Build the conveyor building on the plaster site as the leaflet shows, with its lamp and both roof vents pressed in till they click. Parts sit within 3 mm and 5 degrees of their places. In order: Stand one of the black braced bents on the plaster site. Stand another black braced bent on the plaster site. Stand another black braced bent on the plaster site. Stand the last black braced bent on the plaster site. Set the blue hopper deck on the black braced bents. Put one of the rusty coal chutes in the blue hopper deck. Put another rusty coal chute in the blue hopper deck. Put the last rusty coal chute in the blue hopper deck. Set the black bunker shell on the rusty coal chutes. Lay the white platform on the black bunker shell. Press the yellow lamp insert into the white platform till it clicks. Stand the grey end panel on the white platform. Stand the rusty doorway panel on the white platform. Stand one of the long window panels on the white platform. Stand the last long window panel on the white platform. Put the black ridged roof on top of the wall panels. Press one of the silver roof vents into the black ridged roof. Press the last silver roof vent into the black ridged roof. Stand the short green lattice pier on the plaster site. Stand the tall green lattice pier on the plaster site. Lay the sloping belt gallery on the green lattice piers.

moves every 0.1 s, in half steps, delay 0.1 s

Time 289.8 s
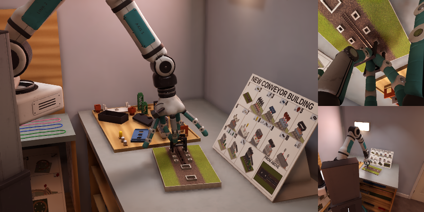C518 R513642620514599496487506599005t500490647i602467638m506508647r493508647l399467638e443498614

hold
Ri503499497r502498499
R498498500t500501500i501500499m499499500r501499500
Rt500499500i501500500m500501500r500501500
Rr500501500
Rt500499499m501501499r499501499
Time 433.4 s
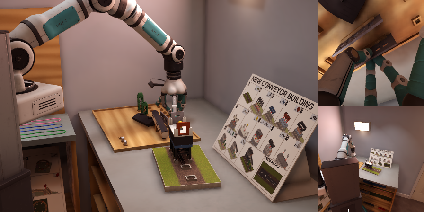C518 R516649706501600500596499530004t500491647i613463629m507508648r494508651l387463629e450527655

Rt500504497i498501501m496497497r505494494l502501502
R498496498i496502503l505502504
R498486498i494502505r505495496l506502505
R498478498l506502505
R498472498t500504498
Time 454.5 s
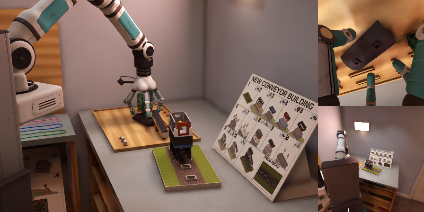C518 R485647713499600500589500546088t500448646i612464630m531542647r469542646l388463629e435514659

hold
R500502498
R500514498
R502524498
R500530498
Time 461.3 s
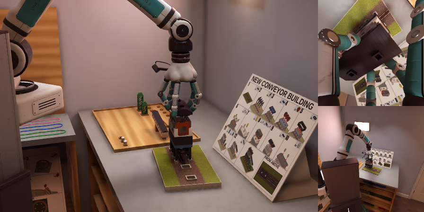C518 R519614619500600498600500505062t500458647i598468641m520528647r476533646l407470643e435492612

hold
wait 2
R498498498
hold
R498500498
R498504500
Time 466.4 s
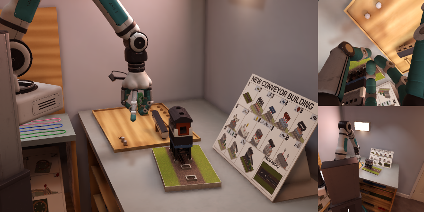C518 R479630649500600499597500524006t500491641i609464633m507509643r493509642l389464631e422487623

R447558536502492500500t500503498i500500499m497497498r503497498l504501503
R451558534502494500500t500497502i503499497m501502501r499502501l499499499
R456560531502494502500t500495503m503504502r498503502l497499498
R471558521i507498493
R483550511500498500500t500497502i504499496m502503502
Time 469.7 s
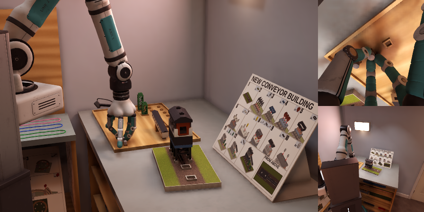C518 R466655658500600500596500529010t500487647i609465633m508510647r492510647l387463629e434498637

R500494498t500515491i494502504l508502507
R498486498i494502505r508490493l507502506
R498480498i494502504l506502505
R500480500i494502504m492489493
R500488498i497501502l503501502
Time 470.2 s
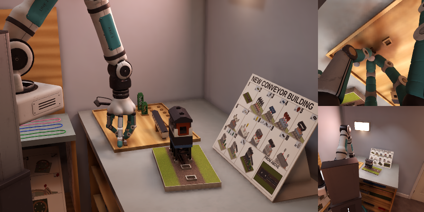C518 R466653658500600500596500529008t500489646i603466638m507510646r493510646l397466638e432496636

R500494498
hold
Rl502501501
R500494498
R503474495i503499498l503501502
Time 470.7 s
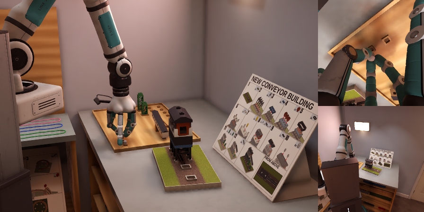C518 R466651658500600500596500529008t500489646i597469642m507510646r493510646l402468641e431495635

R509450491l504501502
R523428480500502500500
R540416470500504500500
R558408459500506500500m493488492l503501501
R571408449500508500500l503501502
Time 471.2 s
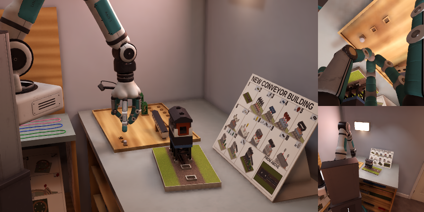C518 R473635653500600500596500528008t500489646i598468641m507510646r493510646l406469643e424489627

R582414441498508500500l504501502
R588420438498508500500
R594428437500508500500
R595434435500508500500
R591444435498508500500
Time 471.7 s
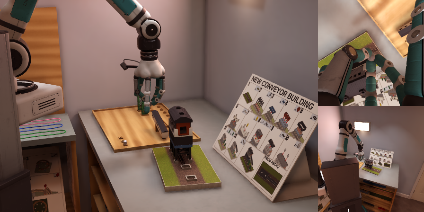C518 R496613638500600501598500521008t500489646i598468641m508510646r493510646l410471645e420485617

R586456438498508500500
R573472448498506500500
R556486459500504500500
R535506474500504498500
R516520487
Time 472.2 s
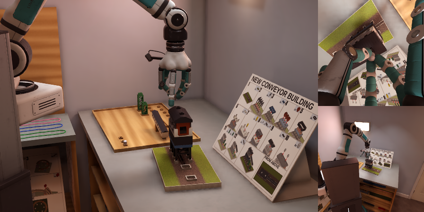C518 R516606623499600500599501515008t500489646i598468641m508510646r493510646l410471645e430489612

R504518497
hold
hold
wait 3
R496496501
hold
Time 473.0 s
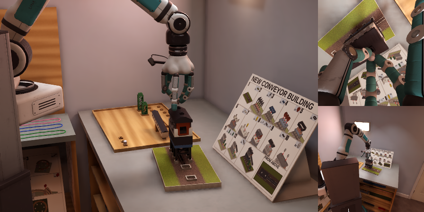C518 R517608623500600500599500514008t500489646i598468641m508510646r493510646l410471645e432490612

hold
hold
R498504498
R497510496
R498512498
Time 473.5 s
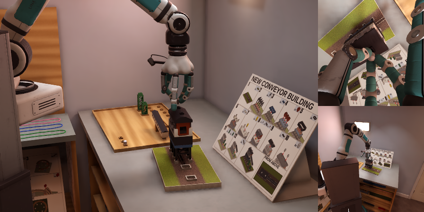C518 R516609623500600500599500514008t500489646i598468641m508510646r493510646l410471645e432490612

R498510498
R498508500
R498506498
R500502500
hold
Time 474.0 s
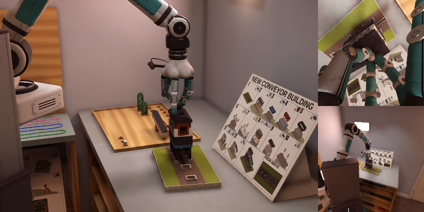C518 R517612623500600500599500514008t500489646i598468641m508510646r493510646l410471645e433491612

hold
hold
R498504498
R498508498
R498510498
R498512498
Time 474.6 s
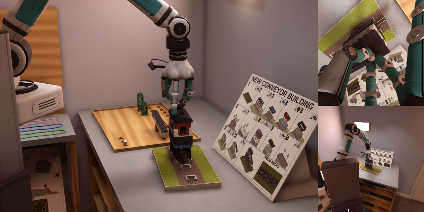C518 R517612623500600500599500514008t500489646i598468641m508510646r493510646l410471645e433491612

R498514498
R498516500
R498516500
hold
hold
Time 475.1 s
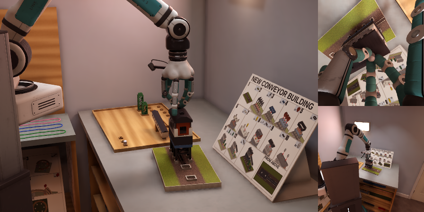C518 R517612623501600500599499514007t500489646i598468641m507510646r493509646l410471645e434492613

R498506498
R496498499
R498494500
R498492500
R498492498
R498494498
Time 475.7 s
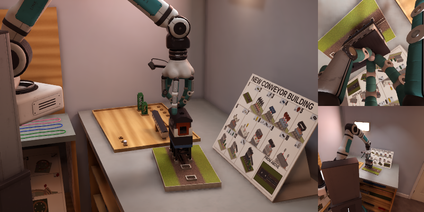C518 R517611623500600500599500514008t500489646i598468641m508510646r493510646l410471645e433491612

hold
hold
R498502500
R498504500
R498504500
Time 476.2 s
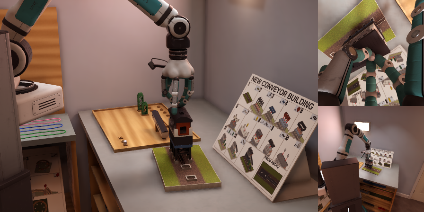C518 R517612623500600500599500514008t500489646i598468641m508510646r493510646l410471645e433491612

Rm491489492
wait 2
Rt500507496i501500499m496494496r504495497
Rt500499500i501500500m500499500r500499500
Rm501500500r500501500
Rm500501500r500501500
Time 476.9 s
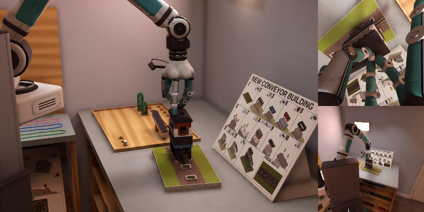C518 R517612623500600500599500514010t500487647i597469642m508510647r493510647l410471645e434491613

Rt500500499m500501499r500501499
R498496500t500499499i499500501m501501499r499501499
R498482500t500497500m502503500r498503500
R494466501t500496500i499500501m502503500r498503500
R479462509500506500500t500497500i503499498m501502500l496499498
R459472520500516500500i507498495l487496492
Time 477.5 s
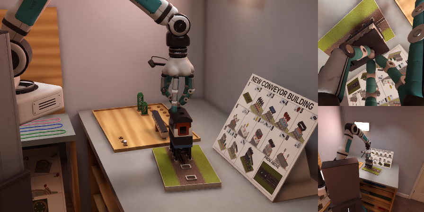C518 R516609623500600500599500514016t500484646i597468642m510513646r491513646l410471645e432490612

R434500534500524500500i508497494l482495489
R418530543500530500500i511496491l483495488
R408554548500534500500m500500501l489496491
R406564549500536500500i507498494l495498495
R408572546502534500500i504499496l498499498
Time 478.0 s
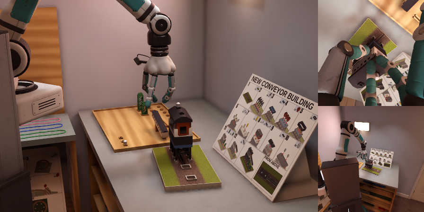C518 R497614634500600499599500488019t500483646i609464633m510514646r490514646l392465634e421485616

R410578544502532500500l495498495
R416584543500532502500i502499498
R421586540500530502500
R434584534502524500500l497500498
R449578526502518500500l497500498
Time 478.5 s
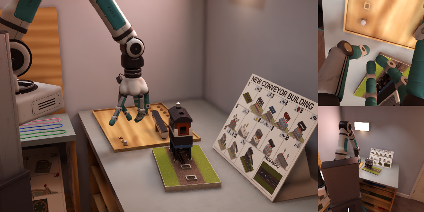C518 R475636646500600499592500460019t500483646i612463630m510514647r490514646l391464633e425489624

R468566515502512500500i501500499l496499496
R485554506502506500500
R494530499l497499497
R498510498
hold
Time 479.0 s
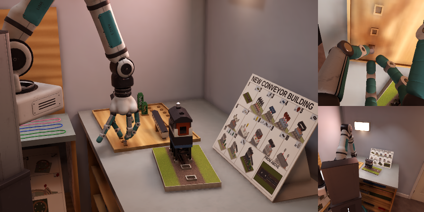C518 R469650649500600500588500453019t500483646i611464631m510514647r490514646l390464632e432494630

hold
R500510498
R502522498
R500524498
R500518500
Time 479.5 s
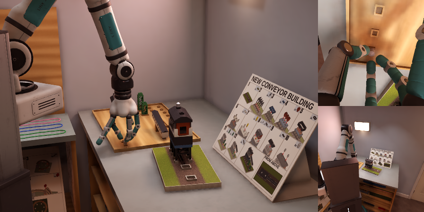C518 R469652649500600500588500453019t500483646i611464631m510514647r490514646l389464631e434496631

hold
R498502498
hold
hold
hold
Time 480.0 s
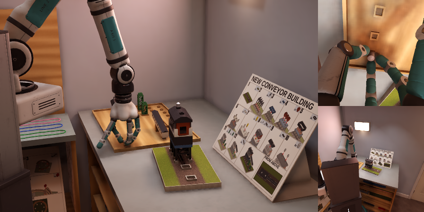C518 R469655649500600500588500453019t500483646i611464631m510514647r490514646l389464631e436497632

hold
R500498498
R502498498
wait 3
Rt500503501m498497500r501498501l498499498
Rt500504501m497495500r502497501
Rt500505500r503496500
Rt500506500m496495500r504495500
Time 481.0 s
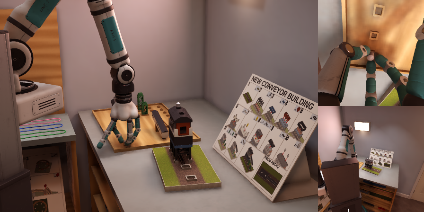C518 R469655649500600500588500453015t500485647i611464631m509512647r491513647l388464630e436497632

Rt500506499m496495499r504495499
Rt500503498m497497498r502497498
Rt500509494i499500501m495493494r505493494l502501502
Rt500514490i496501503m492489491r508489491l506502505
R500496498t500516490i493502506m492489491l508503507
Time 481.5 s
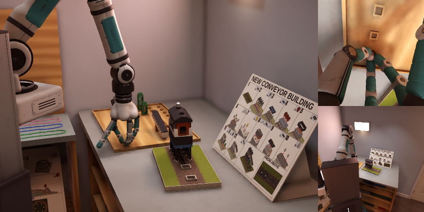C518 R469655649500600500588500453009t500487647i611464631m507509647r492510647l388463630e436497632

R498490498t500515491i493502505l508503507
R498484498t500514491i494502505l505501504
R498480498i494502505r508489492l503501502
R500484498i494502504
R500490498i497501502
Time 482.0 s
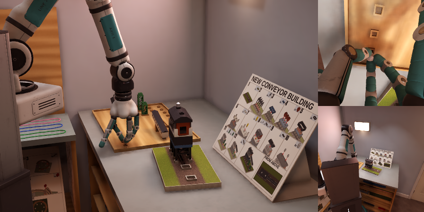C518 R469652649500600500588500453007t500488646i601467639m507508646r493510646l399467640e433495631

Ri498501501l502501501
Ri497501502l503501502
Rl504501502
R502486498i496501502l504501502
R505460493
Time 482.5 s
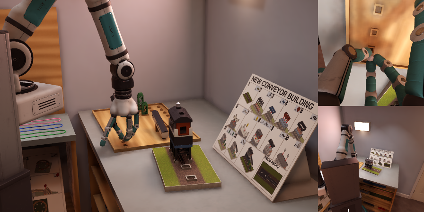C518 R469650649500600500588500453007t500488646i596469642m507508646r493510646l404469642e433494630

R518434483500502500500l504501502
R532418471500504500500i498501501l504501502
R550410458500504500500i497501501m492490493
R567408445500506500500
R579412435500508500500i497501501l502501501
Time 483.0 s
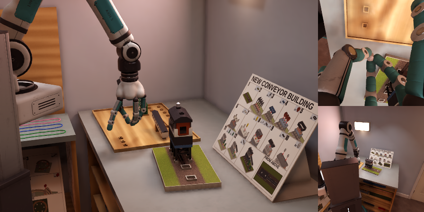C518 R478632642500600501587500451007t500488646i592470644m507508646r493510646l408470644e423487621

R584418430498508500500
R588426428498508500500
R592432425498508500500
R594442425498508500500
R590450428498508500500
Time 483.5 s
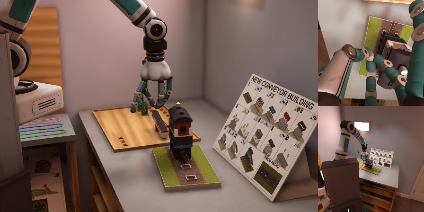C518 R501611623500600500583500445007t500488646i590470645m507509646r493510646l410471645e421485612

R579464435500508500500
R565480448500506500500
R545498463
R525516478498502498500
R509520491
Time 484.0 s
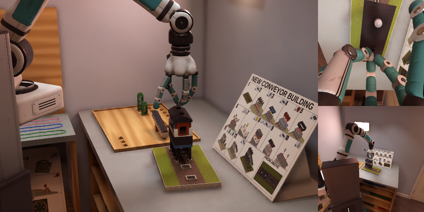C518 R519606609499600501581501441007t500488646i590470645m507509646r493510646l410471645e431490607

hold
R498500500
hold
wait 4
R496498501
hold
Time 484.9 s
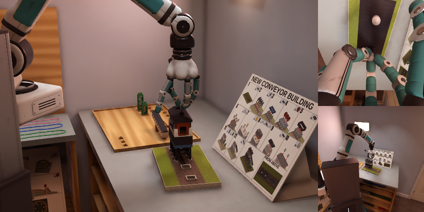C518 R519608609500600500580500440007t500488646i590470645m507509646r493510646l410471645e433491607

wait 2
R498502500
R498506500
R498508498
R498508498
R498508500
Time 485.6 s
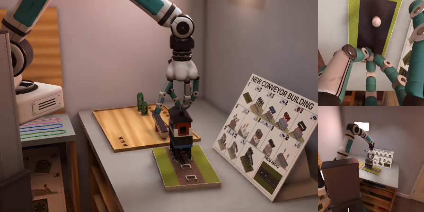C518 R519610609500600500580500440007t500488646i590470645m507509646r493510646l410471645e434491607

R498508500
hold
hold
hold
R498502498
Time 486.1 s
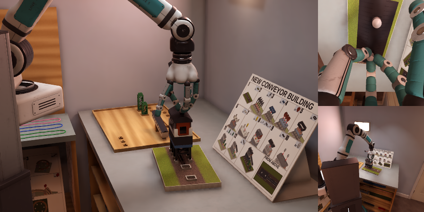C518 R519611609500600500580500440007t500488646i590470645m507509646r493510646l410471645e435492607

R498508498
R498510500
R498512500
R498514500
R498514498
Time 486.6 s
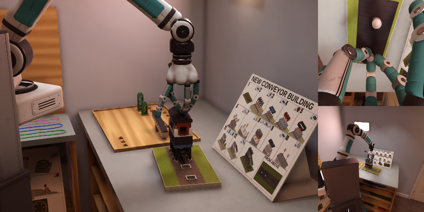C518 R519612609500600500580500440007t500488646i590470645m507508646r493510646l410471645e435492607

R498514498
hold
hold
R498506500
R498498500
R498494500
